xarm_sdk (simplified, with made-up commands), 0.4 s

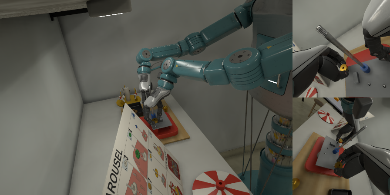R 593 -147 907, 0 0 -100, 26 96 0, 18, tips 16 30 124, 23 63 125, 6 63 126. L 583 -13 897, 0 0 -100, -86 -52 0, 18, tips 15 -30 124, 24 -63 125, 7 -62 125. Base. Camera 624 678 1338, -3 -90 -44, -99 9 -13
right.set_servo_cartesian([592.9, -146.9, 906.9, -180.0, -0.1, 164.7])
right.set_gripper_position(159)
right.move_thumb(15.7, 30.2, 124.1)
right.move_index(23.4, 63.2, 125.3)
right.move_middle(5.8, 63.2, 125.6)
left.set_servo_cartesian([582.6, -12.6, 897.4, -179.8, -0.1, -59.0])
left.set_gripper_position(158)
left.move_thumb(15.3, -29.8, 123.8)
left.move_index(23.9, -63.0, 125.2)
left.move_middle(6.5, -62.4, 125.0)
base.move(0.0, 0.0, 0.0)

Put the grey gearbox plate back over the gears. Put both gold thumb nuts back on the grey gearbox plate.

right.set_servo_cartesian([597.4, -134.9, 896.5, -179.7, 0.3, 168.7])
right.set_gripper_position(31)
right.move_thumb(14.7, 39.3, 122.1)
right.move_index(23.4, 60.2, 124.3)
right.move_middle(5.6, 56.6, 123.2)
left.set_servo_cartesian([582.5, -12.5, 897.6, -179.9, -0.1, -59.0])
left.set_gripper_position(29)
left.move_thumb(16.0, -41.0, 120.5)
left.move_index(22.8, -56.6, 123.5)
left.move_middle(6.3, -56.9, 123.0)
base.move(0.0, 0.1, 0.0)
